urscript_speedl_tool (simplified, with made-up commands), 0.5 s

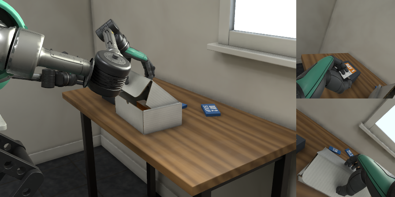R -50 349 1212, 3 100 2, 88 -3 47, 72, tips 15 5 125, 21 91 126, 4 93 125, -12 90 122, -26 88 109. L -225 393 1362, 88 42 22, 18 14 -97, 25, tips 15 -27 124, 21 -67 125, 4 -67 125, -13 -67 122, -28 -69 109. Base. Camera 1298, -1 33 94, 100 2 0

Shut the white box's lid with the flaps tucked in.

right: speedl(in_tool([0.000, -0.002, 0.026, -0.48, 0.00, 0.01]), a=5)
right: rq_move(84)
right: set_thumb([0.000, 0.004, 0.000])
right: set_index([0.000, -0.005, 0.000])
right: set_middle([0.000, -0.007, 0.000])
right: set_ring([0.000, -0.005, 0.000])
right: set_little([-0.001, -0.005, 0.002])
left: speedl(in_tool([-0.031, -0.014, 0.007, -0.01, -0.34, 0.59]), a=5)
left: rq_move(190)
left: set_thumb([0.000, 0.000, 0.000])
left: set_index([0.000, 0.000, 0.000])
left: set_middle([0.000, 0.000, 0.000])
left: set_ring([0.000, 0.000, 0.000])
left: set_little([0.000, 0.000, 0.000])
set_base([0.000, 0.000, 0.000])
